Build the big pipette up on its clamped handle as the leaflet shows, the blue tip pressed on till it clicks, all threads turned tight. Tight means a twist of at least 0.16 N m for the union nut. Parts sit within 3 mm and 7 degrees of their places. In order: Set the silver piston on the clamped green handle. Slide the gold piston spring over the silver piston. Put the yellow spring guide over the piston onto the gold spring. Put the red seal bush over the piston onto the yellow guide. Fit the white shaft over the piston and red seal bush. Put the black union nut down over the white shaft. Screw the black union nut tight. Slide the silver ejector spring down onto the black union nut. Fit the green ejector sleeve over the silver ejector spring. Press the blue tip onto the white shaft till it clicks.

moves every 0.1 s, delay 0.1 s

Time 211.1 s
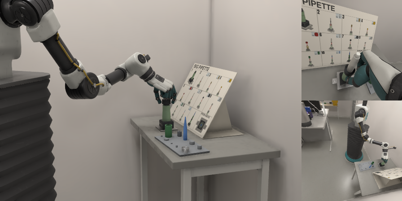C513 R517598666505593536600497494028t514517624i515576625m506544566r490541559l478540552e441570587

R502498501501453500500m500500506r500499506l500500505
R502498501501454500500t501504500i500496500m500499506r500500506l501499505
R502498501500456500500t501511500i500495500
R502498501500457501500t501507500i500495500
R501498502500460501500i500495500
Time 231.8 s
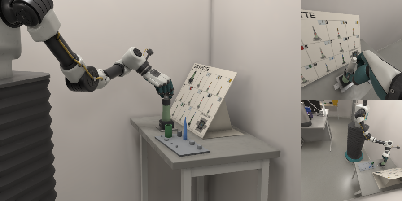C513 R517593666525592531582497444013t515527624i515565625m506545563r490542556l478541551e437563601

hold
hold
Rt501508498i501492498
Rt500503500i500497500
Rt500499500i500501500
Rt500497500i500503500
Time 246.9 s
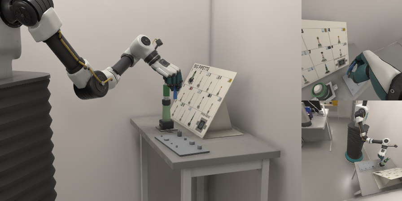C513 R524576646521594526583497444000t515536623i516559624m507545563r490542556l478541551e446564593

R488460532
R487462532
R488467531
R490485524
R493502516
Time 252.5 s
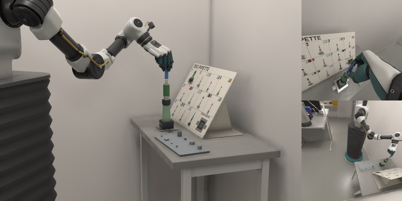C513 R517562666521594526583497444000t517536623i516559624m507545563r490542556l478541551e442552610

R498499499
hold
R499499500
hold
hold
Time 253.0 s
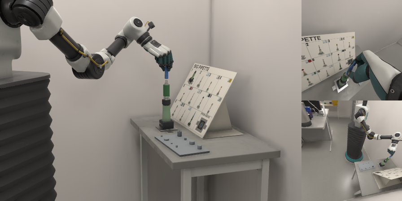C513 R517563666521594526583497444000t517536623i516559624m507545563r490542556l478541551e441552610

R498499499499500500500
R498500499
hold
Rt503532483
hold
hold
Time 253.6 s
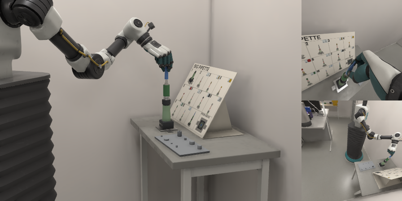C513 R516563666521594525583497444000t517536623i516559624m507545563r490542556l478541551e441552610

hold
R499499500
R499500500
R499501499
R499502499
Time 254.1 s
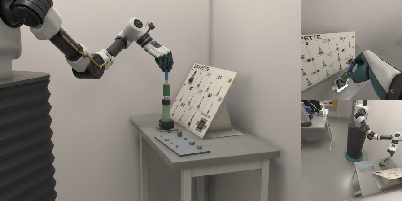C513 R517564666521594525583497444000t516537623i516559624m507545563r490542556l478541551e441552610

R499502499
hold
hold
hold
R498496500
R498492500
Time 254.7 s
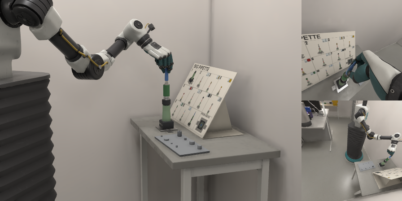C513 R517565666521594526583497444000t516537623i516559624m507545563r490542556l478541551e441553609

R499491500
R499492499
R498496499
R498499500
hold
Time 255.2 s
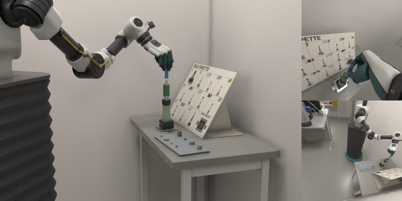C513 R516562666521594525583497444000t516537623i516559624m507545563r490542556l478541551e441552610

hold
hold
R498499499500500499500
R498500499
R498500499
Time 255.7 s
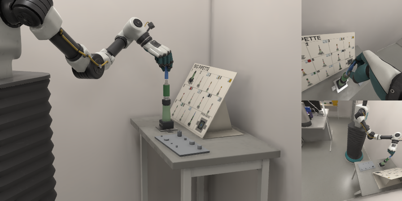C513 R516563666521594525583496444000t516537623i516559624m507545563r490542556l478541551e441553610

hold
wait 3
R498499500
R498500501
R498501500
R499501500
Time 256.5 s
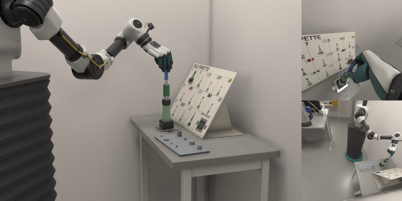C513 R516564667521594525583496444000t516537623i516559624m507545563r490542556l478541551e441553610

R499501499
hold
hold
hold
R498496500
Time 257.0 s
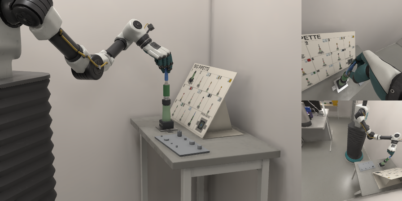C513 R516564666522594525583496444000t516537623i516559624m507545563r490542556l478541551e441553610

R498492500
R499490500
R499492499
R499497499
R498500499
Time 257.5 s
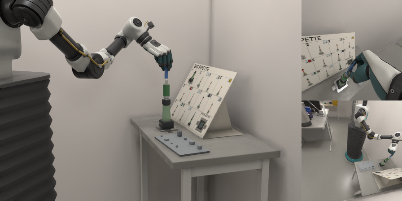C513 R516562666521594525583496444000t516537623i516559624m507545563r490542556l478541551e441552610

hold
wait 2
R499499500
R500500500501500499500
hold
hold
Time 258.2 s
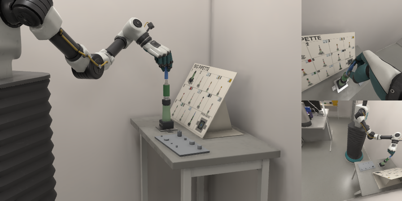C513 R516563667522594526583496444000t516537623i516559624m507545563r490542556l478541551e441553610

hold
hold
R498498499
R497499498
hold
hold
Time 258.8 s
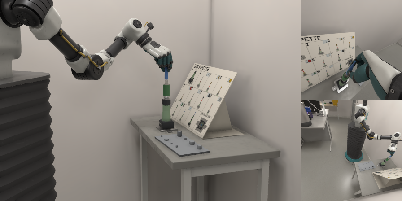C513 R516563666522594526583496444000t516537623i516559624m507545563r490542556l478541551e441553609

hold
R499498501
R499499501
R499500501
R499501500
R499501499
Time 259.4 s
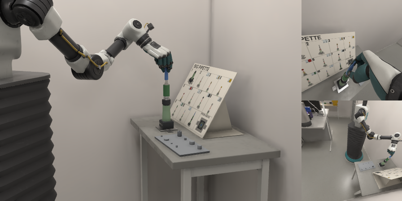C513 R516564667522594526583496444000t516537623i516559624m507545563r490542556l478541551e441553610

R499501499
hold
hold
hold
R498495500
R498492500
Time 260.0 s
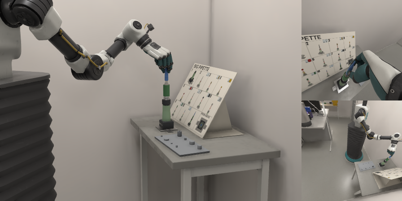C513 R516564667522594526583496444000t516537623i516559624m507545563r490542556l478541551e441553609

R499491500
R499492499
R498496499
R498499499
Rt503531484i506468483
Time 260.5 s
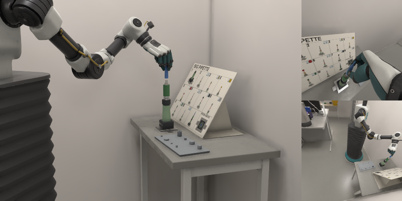C513 R516562667522594526583496444000t516537623i516559624m507545563r490542556l478541551e441553610

hold
hold
R499500499
R499501499500500501500
R499500499
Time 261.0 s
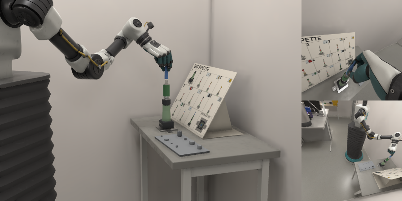C513 R516563667522594526583496444000t516537623i516559624m507545563r490542556l478541551e441553610

R499498499
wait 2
R498498499
R498499498
R498500498
R499501499
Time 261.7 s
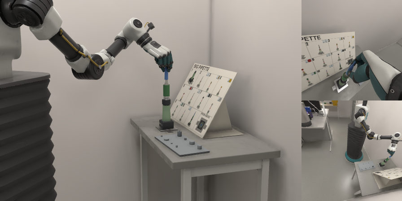C513 R516564666521594526583497444000t516537623i516559624m507545563r490542556l478541551e441553609

R499501500
R499501500
hold
hold
R499498500
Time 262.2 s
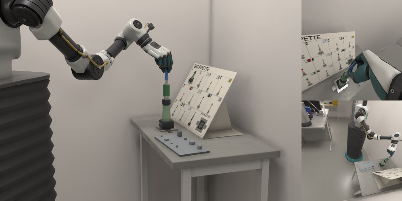C513 R516564666521594526582497444000t516537623i516559624m507545563r490542556l478541551e441553609

R498494500
R498492499
R498492499
R498496499
R499499500
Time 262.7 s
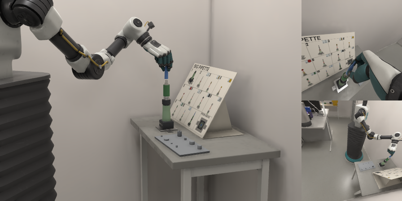C513 R516562666521594526583497444000t516537623i516559624m507545563r490542556l478541551e441553610

R499500500
hold
hold
R498499499499500499500
R498500500
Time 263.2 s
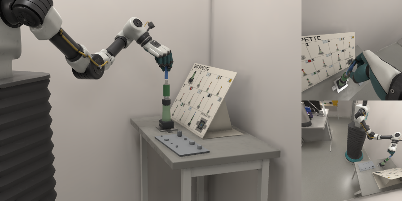C513 R516563666522594526582496444000t516537623i516559624m507545563r490542556l478541551e441553610

hold
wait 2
R499499500
hold
R499499500
R499498500
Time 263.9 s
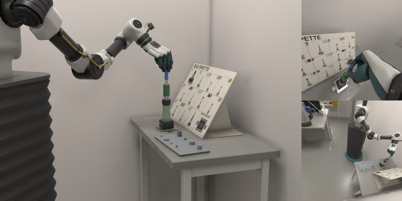C513 R516564666522594525583496444000t516537623i516559624m507545563r490542556l478541551e441553610

hold
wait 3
R498500500
R498501500
R498502500
R499501499
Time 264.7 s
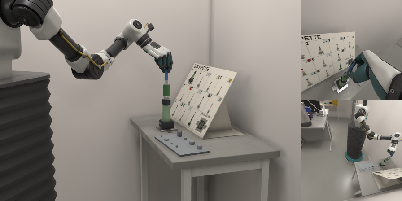C513 R516564667522594525583496444000t516537623i516559624m507545563r490542556l478541551e441553610

hold
hold
hold
R499501500
R499503500
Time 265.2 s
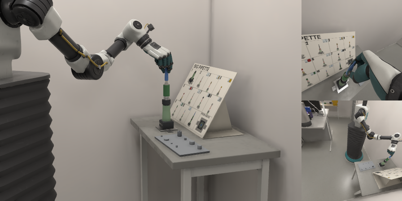C513 R517565667522594525583496444000t516537623i516559624m507545563r490542556l478541551e441553610

R498505499
R498507499
R499508500
R499509500
R498511499
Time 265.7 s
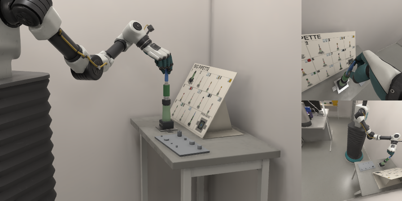C513 R517566667523594526582496444000t516537623i516559624m507545563r490542556l478541551e441554609

R498513499t504530485i506468482
R499515500
R499517500t503531484i506468483
R499515500
R498517500
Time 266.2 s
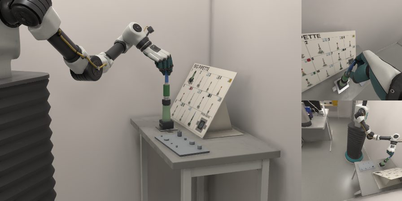C513 R517567666524593527582495444000t517537623i516559624m507545563r490542556l478541551e440554608

R499520501
R499522501
R500500501499500501500
hold
hold
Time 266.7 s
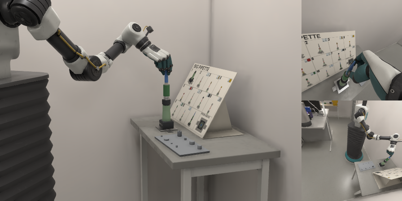C513 R517567667524593527582495444000t516537623i516559624m507545563r490542556l478541551e440554609

hold
hold
R498502499
R498502499499500501500
R497501499
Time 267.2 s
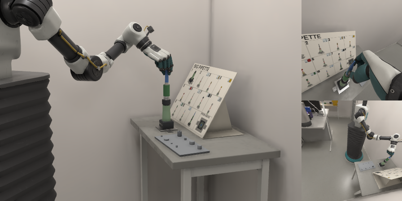C513 R517567667523594526582495443000t516537623i516559624m507545563r490542556l478541551e440554609

R497500499
R497499499
R497498498
hold
R498498499
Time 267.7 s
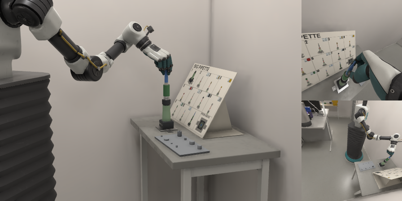C513 R516567666523594526582496444000t516537623i516559624m507545563r490542556l478541551e440554609

hold
hold
R498497499
hold
R499497500t505532484
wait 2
R498497499
Rt503525489i504475488
Rt501509497i501491497
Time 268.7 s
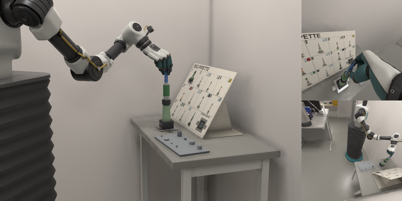C513 R516567666523594525582496444000t516536623i516559624m507545563r490542556l478541551e440554609

Rt500499500i499501500
Rt500497500i499503500
Rt500496500i500505500
Rt500490500i500508500m500500502r500500503l500499502
Rt499491501i499507501m500498507r500499504l500498505
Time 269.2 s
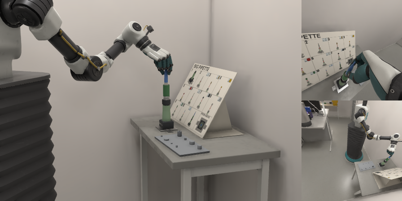C513 R516566666523594526582496444006t516533623i516562625m507545563r490542556l478541551e440554609

Rt499494501i499504501m500498508r500498507l500499504
R499497499m500499507r500499504
R497492497m500500502r500500503l501500502
R493486493m500500502r500500502
R486483486m500500502r500500502l500500502
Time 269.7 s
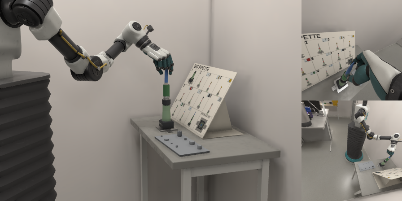C513 R516564666523594526582496443016t515525624i515569626m507543571r490541563l478540556e440555609

R480484478r500500502l500500502
R475485472r500500502
R472486468m499501501
R471486467r500499501
R472487469l501499501
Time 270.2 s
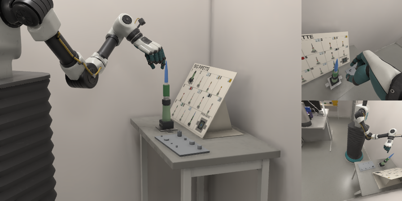C513 R506558654523594526582496444016t515525624i515569626m507543573r490541566l478540559e435561604

R476489474
R482492481
R490495490
R496497496
hold
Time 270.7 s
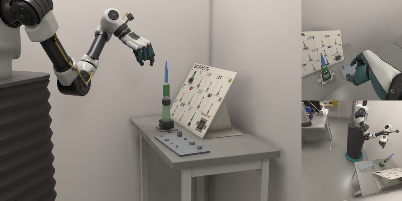C513 R496553642523594526582496444017t515525624i515569626m506543574r490540566l479539560e429566600

hold
hold
hold
hold
hold
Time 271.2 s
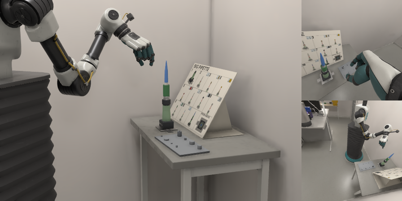C513 R496553642523594526582496444017t515525624i515569626m506543574r490540566l479539560e430566600

hold
hold
hold
hold
hold
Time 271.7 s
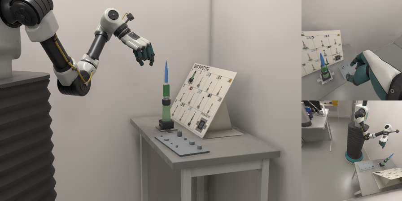C513 R496553642523594526582496444017t515525624i515569626m506543574r490540566l479539560e430566600

done
